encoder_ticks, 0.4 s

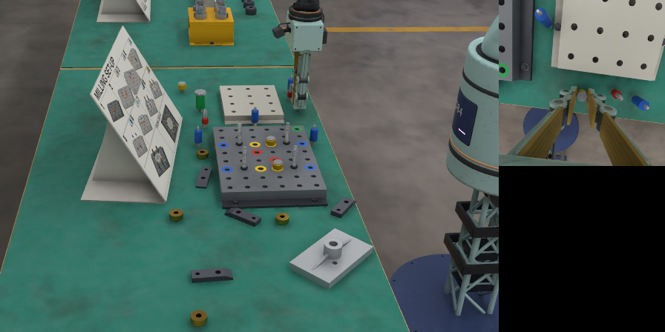R joints 22 46 134 -1 0 -21, 533 -203 32, 0 0 -100, 0 -100 0, 23. Torso joints 221. Camera 902 1644 904, -11 -86 -50, -99 11 3
2298,2571,3573,2034,2050,1814,23,221

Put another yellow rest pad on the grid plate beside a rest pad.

2298,2564,3575,2035,2055,1815,0,221
